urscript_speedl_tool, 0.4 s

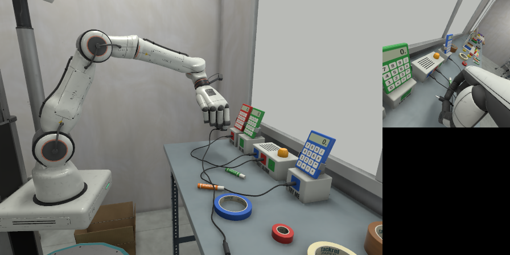R 119 283 943, 12 99 4, 39 -1 -92, 0, tips 25 54 153, 26 78 156, 10 64 89, -15 61 79, -31 59 72. Base. Camera 401, 0 27 96, 100 0 0

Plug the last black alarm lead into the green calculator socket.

speedl(in_tool([0.010, -0.056, 0.153, -0.04, 0.00, 0.45]), a=5)
rq_move(255)
set_thumb([0.000, 0.000, 0.000])
set_index([0.000, 0.000, 0.000])
set_middle([0.000, 0.000, 0.000])
set_ring([0.000, 0.000, 0.000])
set_little([0.000, 0.000, 0.000])
set_base([0.000, 0.000, 0.000])
